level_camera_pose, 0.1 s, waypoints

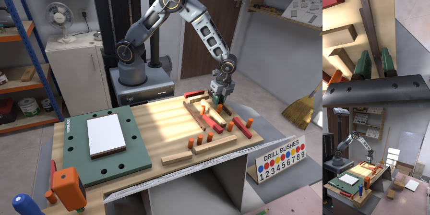R 285 536 720, 0 100 0, 95 0 32, 25. Base. Camera 1420, 1 63 78, 100 -1 0
R571634430500600500595500532025 B500500500

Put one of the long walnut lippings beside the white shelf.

R571636430500600500595500532008
